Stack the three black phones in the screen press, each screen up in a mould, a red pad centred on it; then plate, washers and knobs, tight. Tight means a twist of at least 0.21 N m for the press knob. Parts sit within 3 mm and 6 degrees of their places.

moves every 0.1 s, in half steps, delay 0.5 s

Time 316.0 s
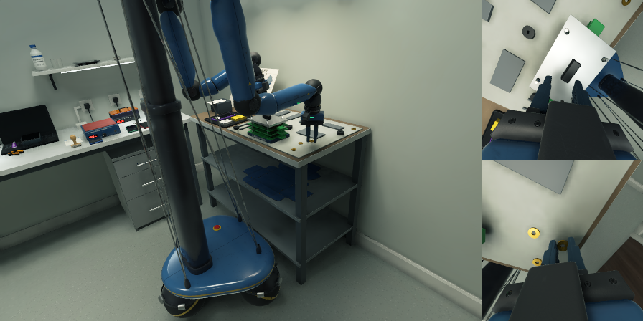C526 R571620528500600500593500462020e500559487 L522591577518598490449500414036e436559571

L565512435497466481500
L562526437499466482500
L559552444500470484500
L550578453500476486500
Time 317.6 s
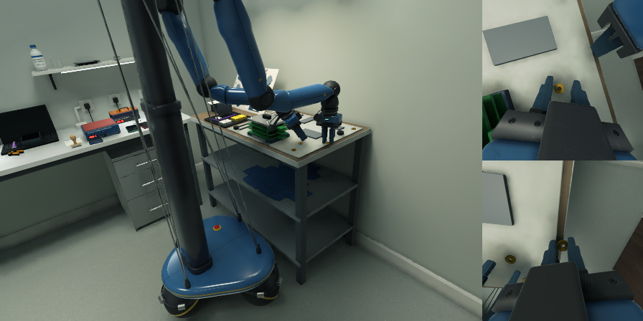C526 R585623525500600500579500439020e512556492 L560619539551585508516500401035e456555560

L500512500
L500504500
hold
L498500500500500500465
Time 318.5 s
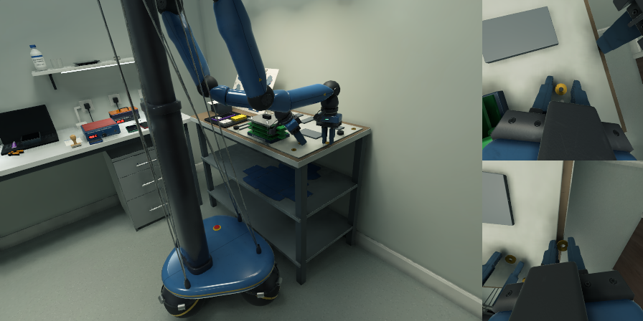C526 R585623525500600500579500439020e512556492 L560624539552585508516500401035e457554560

hold
hold
L493474505
R497496504 L484444512
R485484516 L470422522
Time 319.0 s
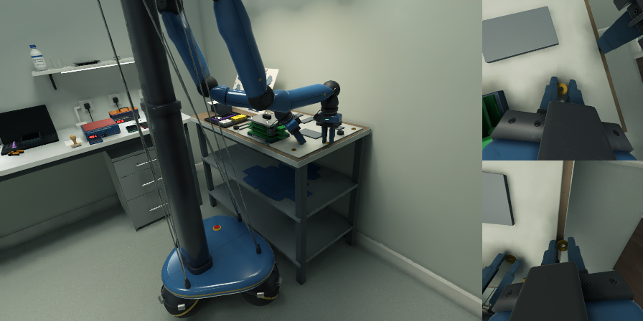C526 R585623525500600500579500439020e512556492 L560624539551585508516500401020e457554560

R469468530 L459410530
R452456545 L450408537
R438452559 L445414540500502500500
R433452565 L434430548
R433452565 L425446555502502500500
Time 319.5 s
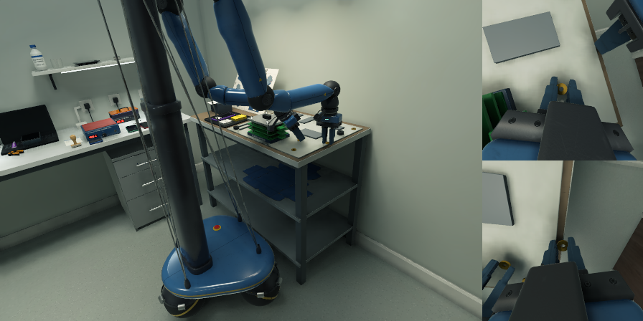C526 R585622525500600500579500439020e512556492 L558618540551585508515500401020e453556561

R433452565 L418462560
R433452565 L413476563
R433452566 L411488565500502500500
R433452566 L411498565
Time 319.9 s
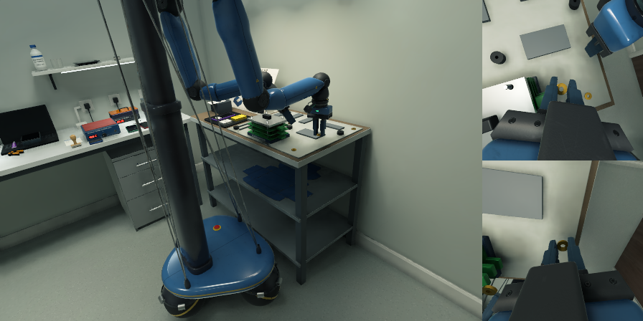C526 R575614535501600500579499439020e507557492 L548599548552585507515499401020e441558566

R433458565 L413508563500502500500
R436468563 L418514558
R450480551 L438520545
R464488535 L459524530502500500500
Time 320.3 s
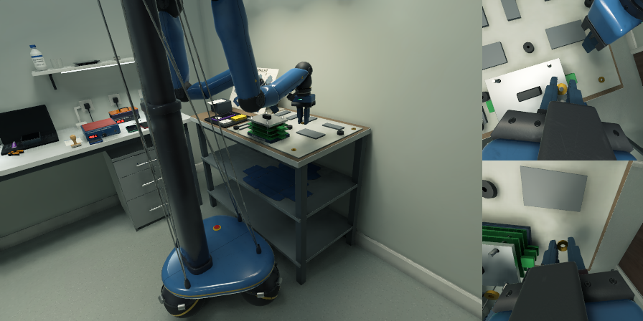C526 R561603549501600500579499439020e504558494 L530590560552585507513500401020e424559571

R483496518 L482516513
L495506503
hold
R500500500
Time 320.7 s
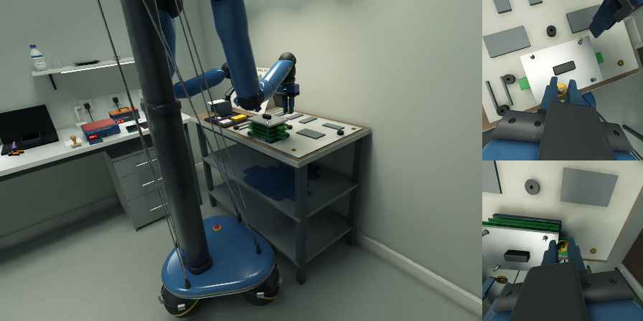C526 R546594563501600500579499439020e503557499 L511591574552585505512499401020e402555569

R500502500 L500500500
R500512500 L502508502
R502524500 L504518503
R502526500 L504520501
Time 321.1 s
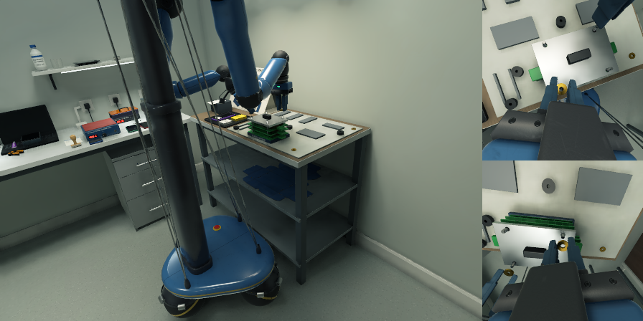C526 R541593568500600500579500439020e503556502 L506594578552585506511500401020e396553567

R502522500 L502516500
R502518500 L500520500
R500514500 L498526500
R500518500 L500518500
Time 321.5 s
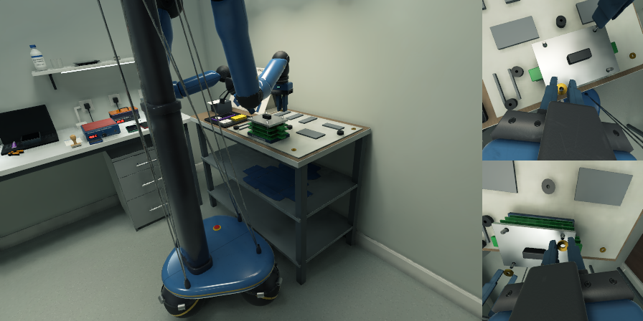C526 R541594568500600500579500439020e502557502 L506595579552585506511500401020e397553567

R500522500500500500513 L500506500500500500513
R500514500
hold
hold
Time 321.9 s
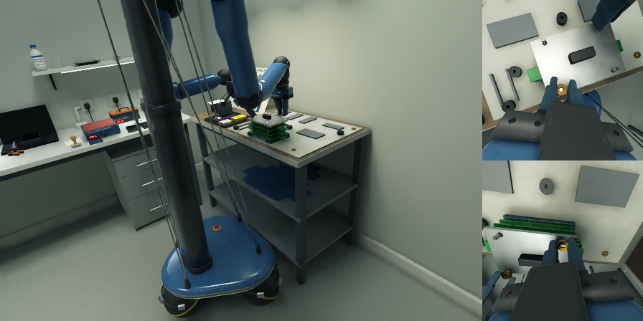C526 R542599568500600500579500439020e502557501 L506599579552585506512500401021e397553566

R500500500
hold
hold
hold
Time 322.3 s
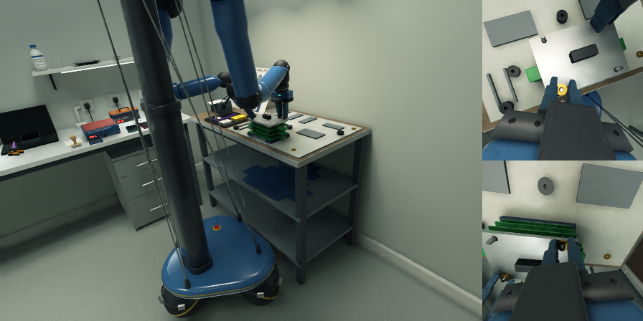C526 R542603568500600500579500439020e502557500 L506601579553585506512500401020e396553566

R512476500
R528454500503500496500 L502498500
R556454503509500493500 L505476495
R581468502511498492500 L513452484500502500500
R599490503514498490500 L528450462
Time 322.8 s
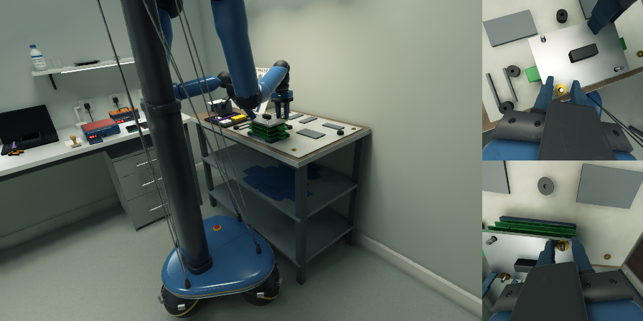C526 R542603568500600500579500439033e502557500 L506601579552585506512500401033e396553566

R607510502514500488500 L548460441500502500500
R611520501516500488500 L560476426500504500500
R611522503516498488500 L566488417500506502500
R609524503516498488500 L566494413
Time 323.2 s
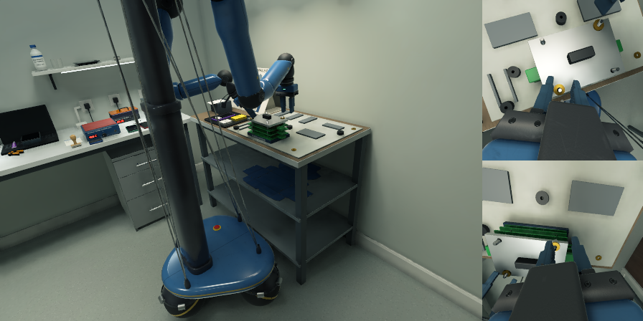C526 R551595569504600505580500439033e504556502 L507598578552585506511500401033e397554567

R609522503516500486500 L566500413498504500500
R609522501516500486500 L564512415498506500500
R609522503516498488500 L561526418
R609522503516498488500 L559540422500504500500
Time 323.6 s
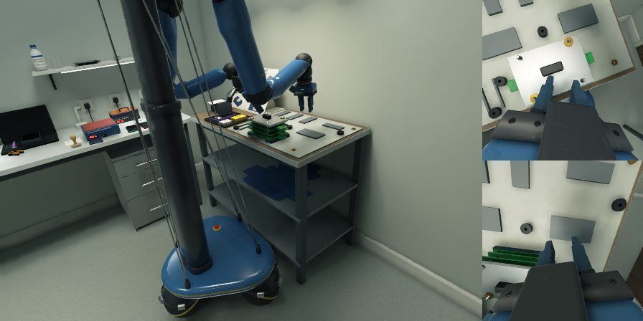C526 R574597569511598516580500440033e511555504 L518591564552585505509500400033e407557572

R601520502514500488500 L551544435
R562512502509500491500 L528528464
R520502501
L496498501498502498500
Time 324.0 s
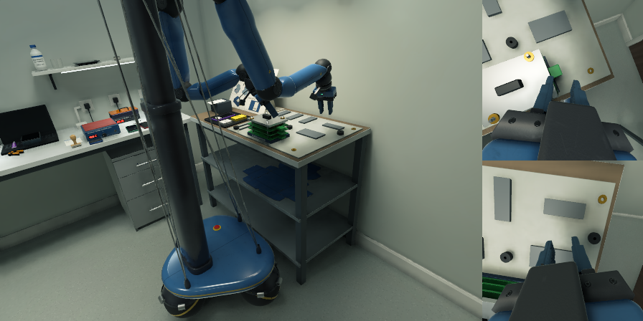C526 R598602569519594527581500441033e521551505 L532592545552585503506500400033e426559571

hold
R498500502 L498500502
hold
hold
